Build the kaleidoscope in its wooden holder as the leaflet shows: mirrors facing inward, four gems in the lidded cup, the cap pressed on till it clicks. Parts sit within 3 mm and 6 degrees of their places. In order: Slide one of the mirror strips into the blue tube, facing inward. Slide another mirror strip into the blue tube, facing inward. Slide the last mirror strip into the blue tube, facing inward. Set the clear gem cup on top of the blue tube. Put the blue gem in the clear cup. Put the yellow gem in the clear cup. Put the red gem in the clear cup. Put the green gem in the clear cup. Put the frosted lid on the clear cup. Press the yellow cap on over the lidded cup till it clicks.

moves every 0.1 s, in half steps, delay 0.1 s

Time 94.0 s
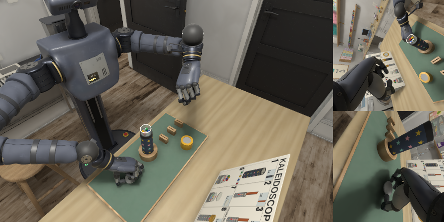C545 R464676331518592466589500546024t516519607i516573608m507544571r491540564l479539557e361606322 L520613373536591478552500585009t517471607i517435608m507457574r490460566l478461559e524611468

R503402508
R505398509
R507398514r500501499
R511400522e506458507
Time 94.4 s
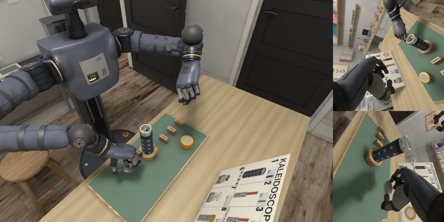C545 R465656333518592466588500547023t516520606i516573608m507544571r490540563l479539557e359597323 L520613374536591478552500585009t517471607i517435608m507457574r490460566l478461559e524611468

R516404530e519454507
R522408541e531456508
R530426555e541454510
R538452571
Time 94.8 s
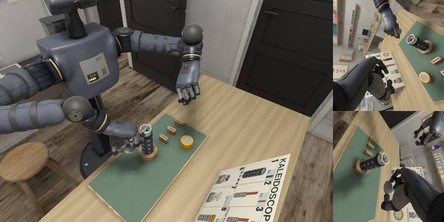C545 R468634339518592466588500547023t516520606i516573608m507544571r490541562l479539557e362588325 L520613373536591478552500585009t517471607i517435608m507457574r490460566l478461559e524611468

R542484579
R540516574
R531534558
R517536533e533496504
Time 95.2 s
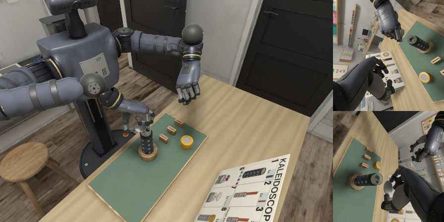C545 R477629356518592465589500546023t516520606i516574608m507544571r490541562l479539557e375581327 L520613374536591478552500585009t517471607i517435608m507457574r490460566l478461559e524611468

R507526516e516500502
R502512507
R499506502
hold
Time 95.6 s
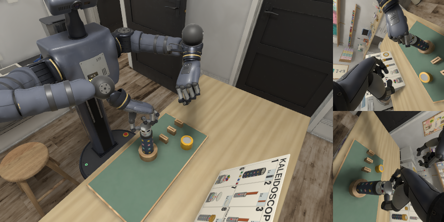C545 R479635361518592466589500547023t516520606i516574608m507544571r490541562l479539557e380581328 L520613373536591478552500585009t517471607i517435608m507457574r490460566l478461559e524611468

hold
hold
R500504500
R500510500
R500514500
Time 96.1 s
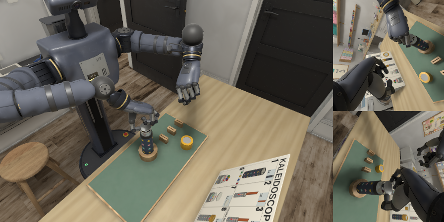C545 R479636361518592466589500547023t516520606i516574608m507544571r490541562l479539557e380581327 L520613373536591478552500585009t517471607i517435608m507457574r490460566l478461559e524611468

R500512500
hold
hold
hold
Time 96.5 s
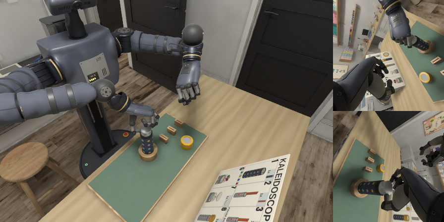C545 R479638361518592466589500547023t516520606i516574608m507544571r490541562l479539557e380582327 L520613373536591478552500585009t517471607i517435608m507457574r490460566l478461559e524611468

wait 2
Li500500501
R500500500 Lt501505506i499493508m499499507
Lt500518516i498480516m498493527
Lt501532517i504466515m498467546
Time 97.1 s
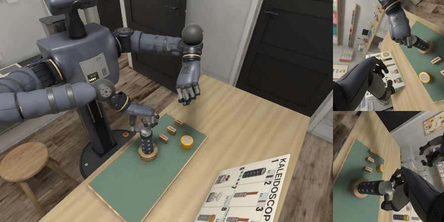C545 R479638361518592466588500547023t516520606i516574608m507544571r490541562l479539557e380582327 L520613373536591478552500585014t518473610i517431614m506457578r490460566l478461559e524611468

Lt498534510i507468507m500447542
Lt498524502i506483501m501450524
Lt497512498i504492498m503465505
Lm501484500
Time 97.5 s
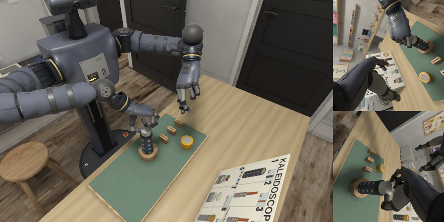C545 R479638361518592466589500547023t516520606i516574608m507544571r490541562l479539557e380582327 L520613373536591478552500585094t516510624i522396625m505405626r490460566l478461559e524611468

hold
Li501497499
hold
hold
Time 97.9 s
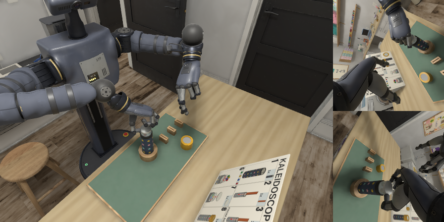C545 R479638361518592466588500547023t516520606i516574608m507544571r490541562l479539557e380582327 L520613373536591478552500585096t515512623i523397625m506394626r490460566l478461559e524611468

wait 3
Ri500498499 Lt500498501i500501501
Ri500499499 Lt500486502i500510501m500509500
Rt500499500i500501500 Lt500484502i500512501m500512500
Rt500498500i500502500 Li500512500m500511500
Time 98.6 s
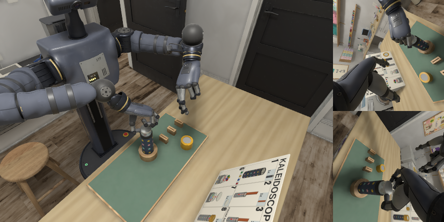C545 R479638361518592466588500547023t516520606i516574607m507544571r490541562l479539557e380582327 L520613373536591478552500585089t515505625i524402626m506399626r490460566l478461559e524611468

Rt498497500i499503500 Lt500498499i500503499m500509499
Rt499496501i499504500 Lt500499499i500503499m500504499
Rm500500501r500500501l500500501 Lt500502500i500501500m501500500
Ri500502500m500500502r500500502l500500502 Lt500495500i500504500m500502500r500499499l500500499
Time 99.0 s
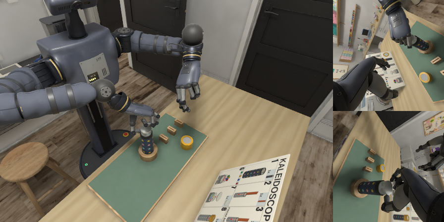C545 R479638361518592466588500547029t515517607i516578608m507544571r490541562l479539557e380582327 L520613373536591478552500585072t515497624i524410625m506409625r490460566l478461559e524611468

Rm500500503 Lt500499500i500501500r500500501l501500500
Rr500500502 L500514500
R500498500l501500501 L500536500r500500501
R500486500 L500560500
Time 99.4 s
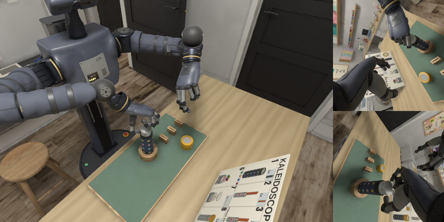C545 R479638361518592466588500547031t515516607i516579608m507543574r490541565l478539558e380582327 L520615373536591478552500585069t515495624i524411625m506411625r490460566l479461559e524611469

R498466499r500499501 L500578500
R487450489500504500500 L499588502e502544529
R474442473500508500500 L499592502
R462438459502508501500 L500594500
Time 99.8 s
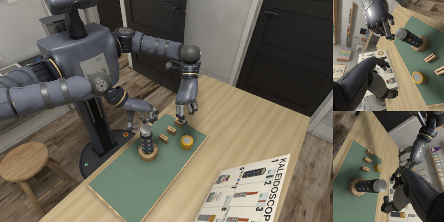C545 R478630359518592465589500545031t515516607i516579608m507544574r490540566l479539559e378580328 L520633374536591478552500585070t515496624i524411625m506411625r490460566l479461559e525620473

R452442448502510501500e441494502 L498596499
R447448444500510500500e436496505 L498592499
R445452444499510502500 L500582500
R444456441501510503500 L499566502
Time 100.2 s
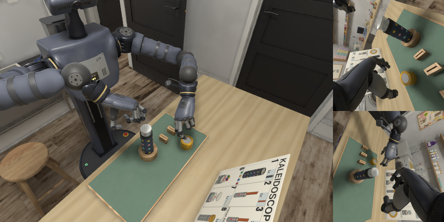C545 R467618347515592465592500538031t515516607i516579608m507544574r490540566l479539559e365579328 L520653373536591478552500585070t515496624i524411625m506411625r490460566l479461559e523631478

R445460439502510501500 L499546502
R445468439500510500500 L500526500
R447478444499508502500e450514506 L500512500
R459494458499506502500e461512506
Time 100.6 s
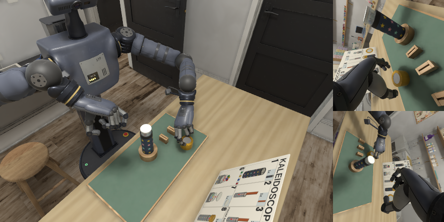C545 R454610334512593464595499531031t515516607i516579608m507544574r490540566l479539559e352583328 L520662373536591478552500585070t515496624i524411625m506411625r490460566l479461559e522636480

R474510473500506500500 L500500500
R486514486
R496508494
hold
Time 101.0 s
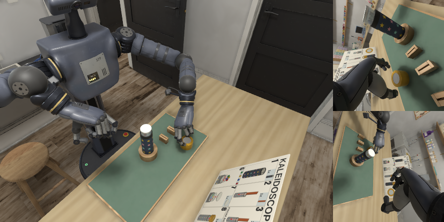C545 R449611328511593464596499528031t515516607i516579608m507544574r490540566l479539559e345586329 L520663373536591478552500585070t515496624i524411625m506411625r490460566l479461559e522636480

hold
L499502502
L500512500
L500524500
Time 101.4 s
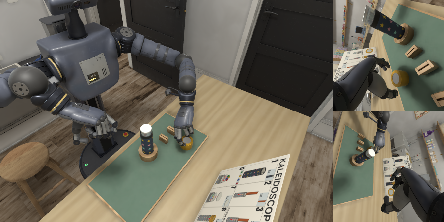C545 R449611328511593464596500528031t515516607i516579608m507544574r490540566l479539559e345586329 L520663374536591478552500585070t515496624i524411625m506411625r490460566l479461559e522637480

L498530499
L497530501
L499524502
L500520500
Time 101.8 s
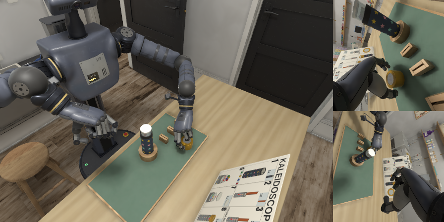C545 R449611328511593464596500528031t515516607i516579608m507544574r490540566l479539559e345586329 L520670374536591478552500585070t515496624i524411625m506411625r490460566l479461559e521639480

hold
L500502500
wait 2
Lt500496500i500506500m500504500
Lt500495500m500505500
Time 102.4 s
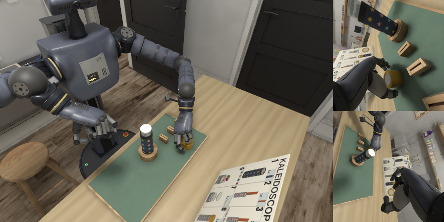C545 R449611328511593464596500528031t515516607i516579608m507544574r490540566l479539559e345586329 L520671373536591478552500585070t515496624i524411625m506411625r490460566l479461559e521640481

Lt500495500i500506500m500505500
Lt500495500i500506500m500505500
Lt500496500i500506500m500505500
Lt500496500m500505500
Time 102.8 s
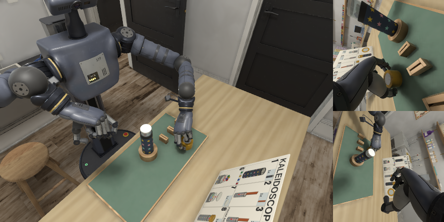C545 R449611328511593464596500528031t515516607i516579608m507544574r490540566l479539559e345586329 L520671373536591478552500585058t515491624i524418625m506416625r490460566l479461559e521640481

Lt500496500i500505500m500505500
Lt500496500i500505500m500505500
Lt500501500i500499500m500504500
Lt500496500i500501500m500501500
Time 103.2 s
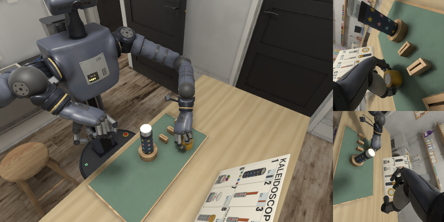C545 R449611328511593464596500528031t515516607i516579608m507544574r490540566l479539559e345586329 L520671373536591478552500585050t515488625i524424625m506423625r490460566l479461559e521640481

Lt501487499i499504500m500504499r500499498l500500499
Lt501478497i499509499m500507498r500500497l500500497
L500496500t501477496i499511498m500510497
L500474500t501477496i499513498m500512497r500500497
L498446499r500500497l501499498
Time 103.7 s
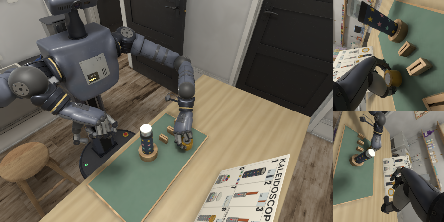C545 R449611328511593464596500528031t515516607i516579608m507544574r490540566l479539559e345586329 L520671374536591478552500585047t515485624i524423625m506423625r490460564l479461557e521640481

L493420497l501499498
L486402497r500500497l501499498e513452484
L478396496l500500498
L471396493
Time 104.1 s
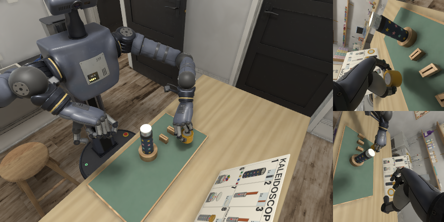C545 R449611328511593464596500528031t515516607i516579608m507544574r490540566l479539559e345586329 L518655373536591478552500585047t515486625i524424625m506423625r490460561l479460555e523633478

L459402488r500499497l500500498
L449406486
L436416483
L424426480r500499499l500499499
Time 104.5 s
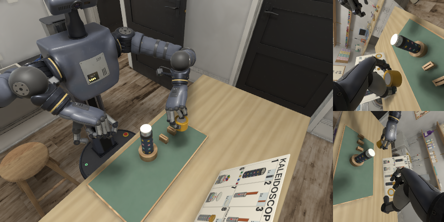C545 R449611328511593464596500528031t515516607i516579608m507544574r490540566l479539559e345586329 L510633371536591478552500585047t515486625i524424625m506423625r490459558l479460552e524622469

L414442479
L406460476
L406490476r499499499
L416514478
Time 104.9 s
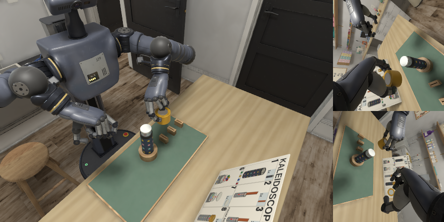C545 R449611328511593464596500528031t515516607i516579608m507544574r490540566l479539559e345586329 L491620366536591478552500585047t515486625i524424625m506423625r490458557l478459551e520613456

L446528485498500499500e489504478
L474532494e495510491
L492522499
L497510501
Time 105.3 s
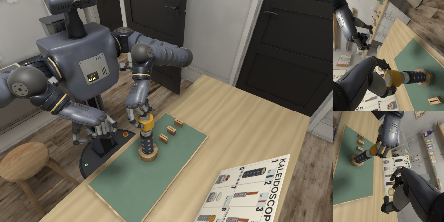C545 R449611328511593464596500528031t515516607i516579608m507544574r490540566l479539559e345586329 L478625362536591478552500585047t515486625i524424625m506423625r490458556l478458551e517614450

hold
hold
hold
hold
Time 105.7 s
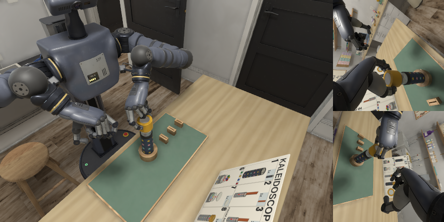C545 R449611328511593464596500528031t515516607i516579608m507544574r490540566l479539559e346586329 L478626362536591478552500585047t515486625i524424625m506423625r490458556l478458551e517615450

L500506500
L500514500
L499518502
L499518502
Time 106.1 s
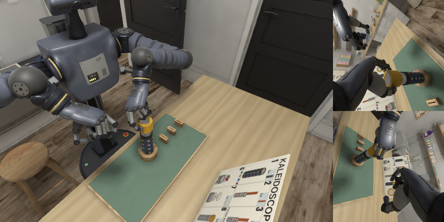C545 R449611328511593464596500528031t515516607i516579608m507544574r490540566l479539559e346586329 L478628362536591478552500585047t515486625i524424625m506423625r490458556l478458551e517616450

L500522500
L500528500
L500530500
L500528500
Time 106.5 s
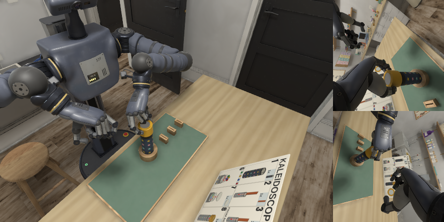C545 R449611328511593464596500528031t515516607i516579608m507544574r490540566l479539559e346586329 L478633362536591478552500585047t515486625i524424625m506423625r490458556l478458551e517619451

L500516500
hold
hold
hold
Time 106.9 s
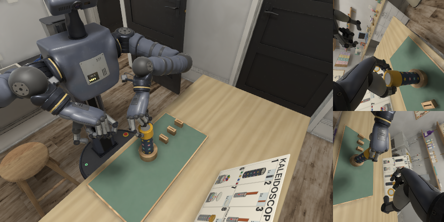C545 R449611328511593464596500528031t515516607i516579608m507544574r490540566l479539559e346586329 L478636362536591478552500585047t515486625i524424625m506423625r490458556l478458551e517621452

hold
hold
L499502502t503465491i498517496m500516495r500499500
L499508502t505455485i498523494m499522493
L500514500t505455484
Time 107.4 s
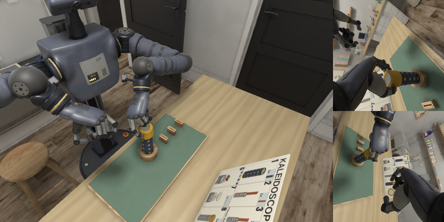C545 R449611328511593464596500528031t515516607i516579608m507544574r490540566l479539559e346586329 L478636362536591478552500585047t515486625i524424625m506423625r490458556l478458551e517621452

L500520500t505454483i498524493m499523492
L500526500
L503532499
L503536499
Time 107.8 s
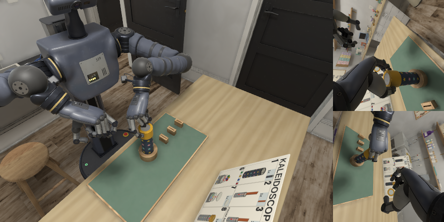C545 R449611329511593464596500528031t515516607i516579608m507544574r490540566l479539559e346586329 L477637362537590477552501585045t513485624i524425625m505424625r490457556l478458551e517622452

L503536499
L504532500
L505522498
L505512498
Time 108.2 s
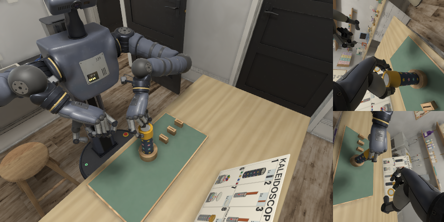C545 R449611329511593464596500528031t515516607i516579608m507544574r490540566l479539559e345586329 L477638362537590476552502586045t511486624i524426624m504424624r490457556l478458551e517623453

L505504498
L503494499
L502488501
L500482500t505453484i497522495
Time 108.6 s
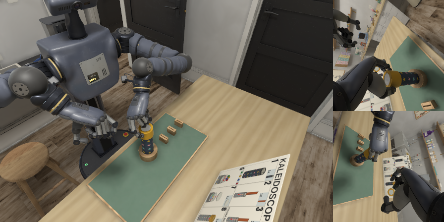C545 R449611328511593464596500528031t515516607i516579608m507544574r490540566l479539559e346586329 L478637362536591478552500585045t513486624i525426625m505424625r490457556l478458551e517622452

L500484500
hold
L500496500
hold
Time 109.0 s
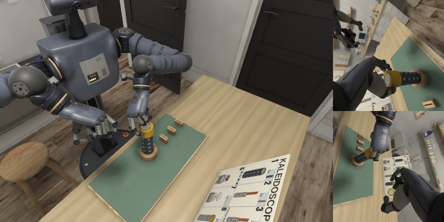C545 R449611328511593464596500528031t515516607i516579608m507544574r490540566l479539559e346586329 L478635362536591478552500585045t514485624i525426625m505424625r490457556l478458551e517620452

hold
Lt503454484i497523493
L499500502
L499506502
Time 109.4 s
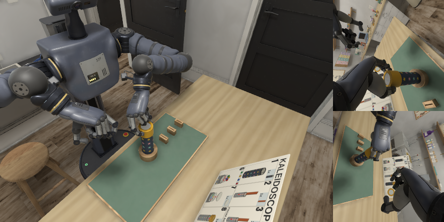C545 R449611328511593464596500528031t515516607i516579608m507544574r490540566l479539559e346586329 L478634362536591478552500585045t513485624i525426625m505424625r490457556l478458551e517620451

L499512502
L500514500
L500512500
hold
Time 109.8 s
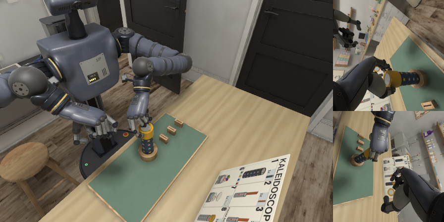C545 R449611328511593464596500528031t515516607i516579608m507544574r490540566l479539559e346586329 L478637362536591478552500585045t512485624i525426625m505424625r490457556l478458551e517622452

L499502502
hold
hold
hold
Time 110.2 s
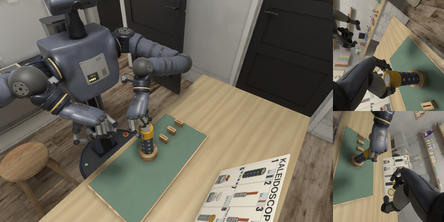C545 R449611328511593464596500528031t515516607i516579608m507544574r490540566l479539559e346586329 L477637362536591478552501585045t512485624i525426625m505424625r490457556l478458551e517622452

L502502501t503464491i497517496m500517495
Lt501487499i499506499m500506499
Lt500501500i500499500m500499500
Lt500501500i501498500m500498500
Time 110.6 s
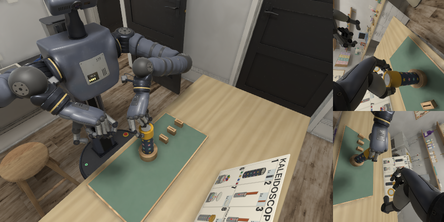C545 R449611328511593464596500528031t515516607i516579608m507544574r490540566l479539559e346586329 L478637362536591478552501585047t512487624i524426625m505424625r490457556l478458551e517622452

Lt500502499i501496500m500496500
Lt500503499i500496500m500496500
Lt502510499i499488500m500488500r500501502l500501501
Lt503509500i499489500m501489500r500502506l501502505
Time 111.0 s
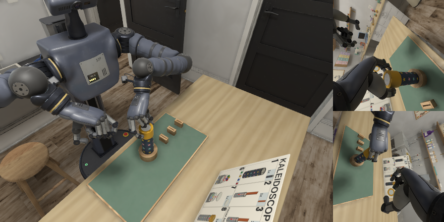C545 R449611328511593464596500528031t515516607i516579608m507544574r490540566l479539559e346586329 L478638362536591478552500585055t512490623i525421625m505419625r490457556l478458551e517622452

Lt503505501m501493500r500501505l500501504
Lr500501503l500501503
Lt501498501r500500502l500500502
Lr500500502
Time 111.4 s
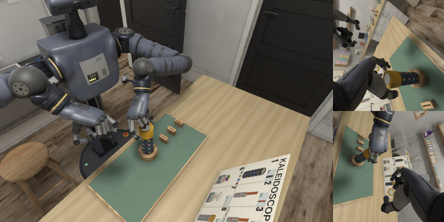C545 R449611328511593464596500528031t515516607i516579608m507544574r490540566l479539559e346586329 L478638362536591478552500585071t515497624i524411625m506410625r490459562l478460556e517622452

Lr500500502l501500502
Lr500500502
L500494500r500500502l500500502
L500476500
L500456500l500500501
L502444505r500501501
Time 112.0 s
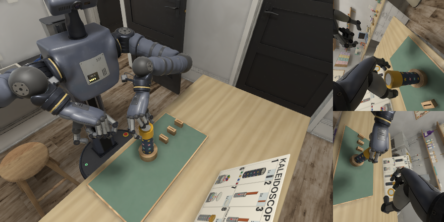C545 R449611328511593464596500528031t515516607i516579608m507544574r490540566l479539559e346586329 L478635362536591478552500585070t515496625i524411625m506410625r490459565l478460559e517621452

L509442514502500501500
L528450539501500503500
L546462563501498503500e529484561
L556478580503500503500
